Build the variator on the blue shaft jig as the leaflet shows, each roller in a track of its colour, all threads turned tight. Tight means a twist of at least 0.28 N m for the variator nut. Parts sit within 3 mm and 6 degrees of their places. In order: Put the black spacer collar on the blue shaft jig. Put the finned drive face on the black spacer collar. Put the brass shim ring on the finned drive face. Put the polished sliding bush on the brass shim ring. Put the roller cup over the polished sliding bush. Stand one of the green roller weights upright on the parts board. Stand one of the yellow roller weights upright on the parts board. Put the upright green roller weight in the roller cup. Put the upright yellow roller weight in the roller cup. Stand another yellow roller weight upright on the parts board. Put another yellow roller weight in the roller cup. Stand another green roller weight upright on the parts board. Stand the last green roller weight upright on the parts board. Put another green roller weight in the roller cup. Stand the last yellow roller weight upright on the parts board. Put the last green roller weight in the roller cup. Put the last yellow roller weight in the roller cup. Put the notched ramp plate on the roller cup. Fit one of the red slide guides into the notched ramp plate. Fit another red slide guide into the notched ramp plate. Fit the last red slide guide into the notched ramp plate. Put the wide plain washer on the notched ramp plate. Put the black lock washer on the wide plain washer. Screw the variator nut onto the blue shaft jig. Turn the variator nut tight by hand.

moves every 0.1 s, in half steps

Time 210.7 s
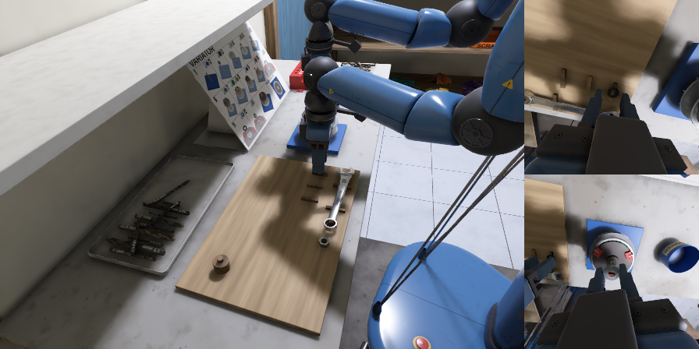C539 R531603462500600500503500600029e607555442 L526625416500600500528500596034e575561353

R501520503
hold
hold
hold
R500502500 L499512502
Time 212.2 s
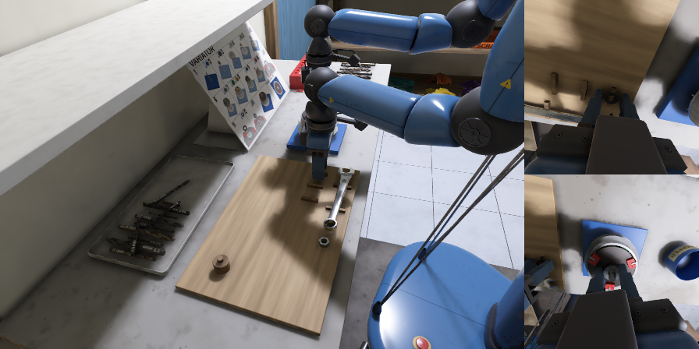C539 R531611463500600500503500600029e608555442 L526630416500600500529500596034e575561354

R500502500
hold
hold
R500502500500500500510 L500500500500500500480
R500502500500500500507
hold
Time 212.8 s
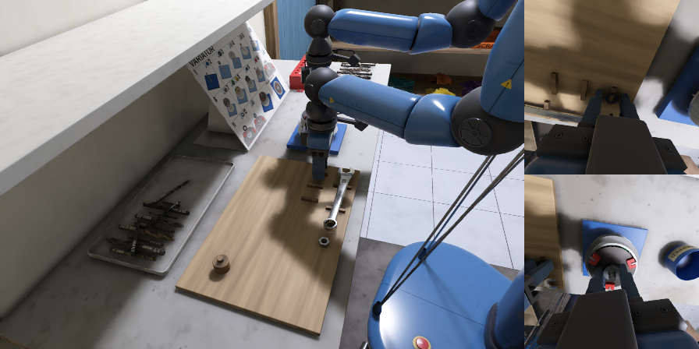C539 R531611462500600500503500600037e608555442 L526630416500600500529500596032e575561354

hold
hold
hold
R501490498
R501472498
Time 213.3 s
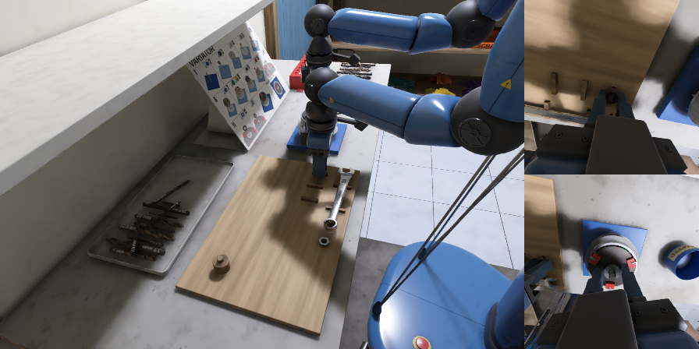C539 R531610462500600500503500600036e608555442 L526630416500600500529500596023e575561354

R511466498501500503500 L500490500
R533470493500500507500 L501470503
R558488488499500512500 L503456521
R574510486502500516500 L507448550
R584526486501502517500 L509446573
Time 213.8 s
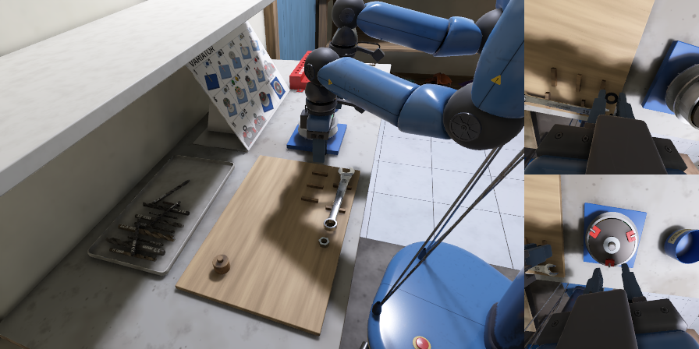C539 R544607460490599501503500600036e623560439 L527620424500600500529500596023e574561357

R584530486501500517500 L508446582
R579528485501500517500 L508448582
R575526485501500517500 L508448582
R562522486501500513500 L508448582
R542514492502500508500 L508448582
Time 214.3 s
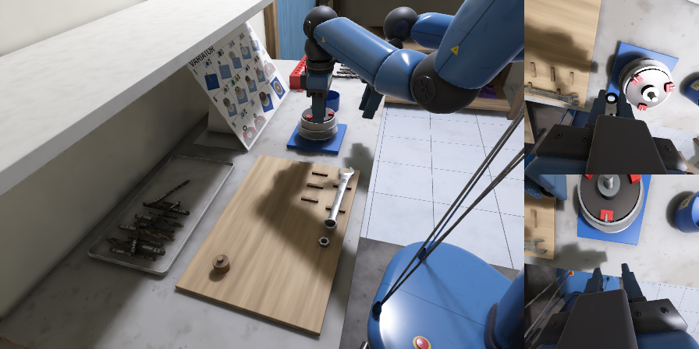C539 R564613456476597501504500600036e652562430 L529606446500600500529500596023e567555374

R522508495499500504500 L508454582
L508466582
L506490567
L503520535
L501530510
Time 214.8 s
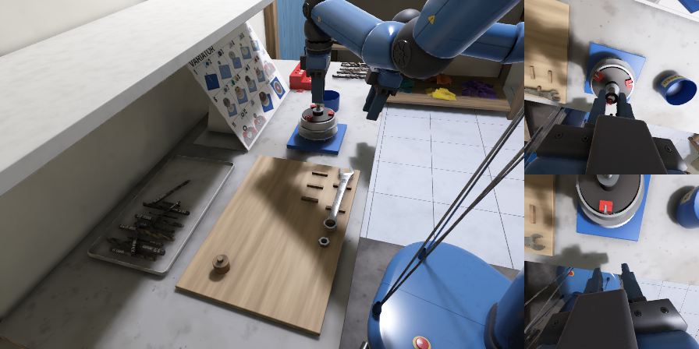C539 R565614456474597501504500600036e656561429 L530604463500600500529500596023e563547389

L500516500
hold
hold
hold
L500504500
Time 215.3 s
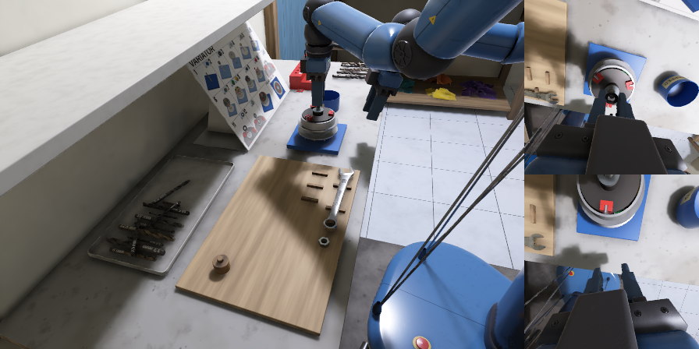C539 R565614456474597501504500600036e656561429 L530605462500600500529500596023e563547389

L500506500
L500508500
L500508500
L501508498
L500510500
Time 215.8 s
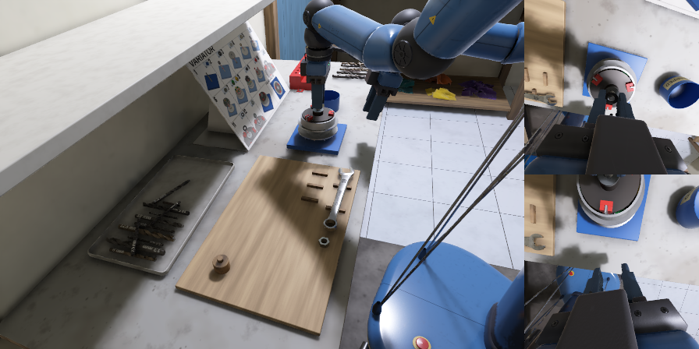C539 R565614456474597501504500600036e656561429 L531607463500600501529499596023e563547389

L500516500
L500516500
L500512500
L500506500
L500502500
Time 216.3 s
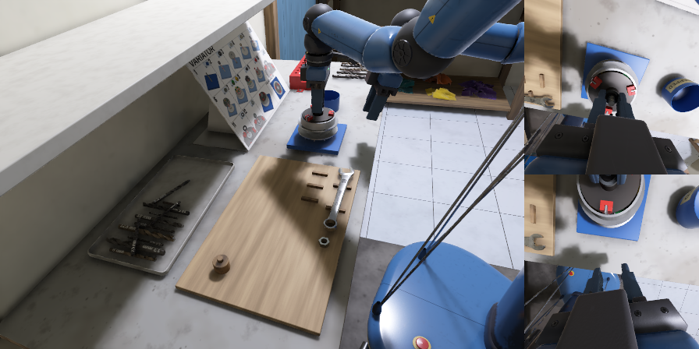C539 R565614456474597501504500600036e656561429 L530610463500600500529500596023e563546390

hold
hold
L500502500500500500510
L500502500500500500508
hold
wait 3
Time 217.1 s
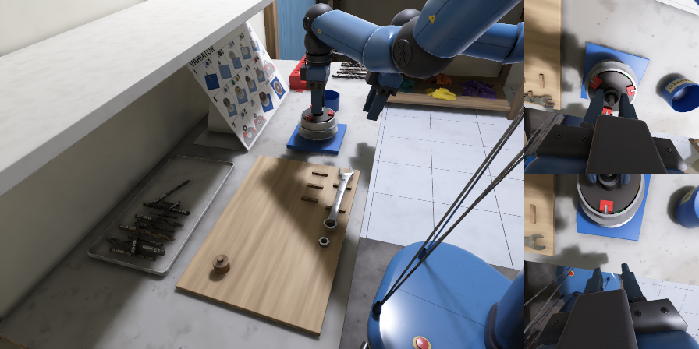C539 R565614456474597501504500600036e656561429 L530610463500600500529500596031e563546390

L501492498
L501472498
L498462484500496500500
L495470453500488500500
L493490423500480500500
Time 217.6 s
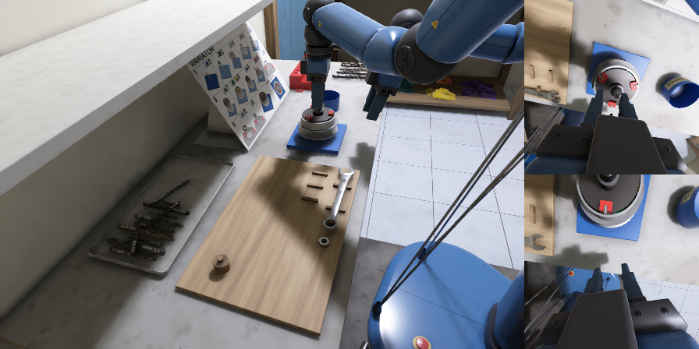C539 R565614456474597501504500600036e656561429 L530604458500600500525500597031e564549385

L491508408500474500500
L490520400498472499500
L490524400498474499500
L490526402500474500500
L490526402499472502500
